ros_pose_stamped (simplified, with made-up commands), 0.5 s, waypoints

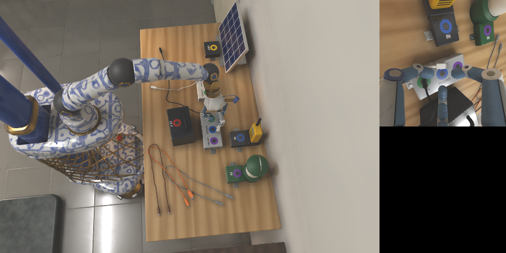R 667 -84 896, 14 -41 -90, -71 -67 20, 36, tips 0 -26 132, 22 13 133, -23 13 132. Base. Camera 519 -564 2034, 2 38 -93, 100 -10 -2
pose: {position: {x: 0.6667, y: -0.0836, z: 0.8960}, orientation: {x: 0.903, y: -0.366, z: 0.145, w: 0.170}}
gripper: {position: 0.0357}
thumb: {thumb_x: 0.0000, thumb_y: -0.0260, thumb_z: 0.1322}
index: {index_x: 0.0222, index_y: 0.0129, index_z: 0.1327}
middle: {middle_x: -0.0225, middle_y: 0.0126, middle_z: 0.1325}
base: {forward: 0.0000, left: 0.0000, turn_left: 0.000}

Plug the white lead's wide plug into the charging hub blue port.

pose: {position: {x: 0.6707, y: -0.1095, z: 0.8385}, orientation: {x: 0.903, y: -0.370, z: 0.141, w: 0.169}}
gripper: {position: 0.0358}
index: {index_x: 0.0227, index_y: 0.0125, index_z: 0.1326}
middle: {middle_x: -0.0223, middle_y: 0.0134, middle_z: 0.1324}
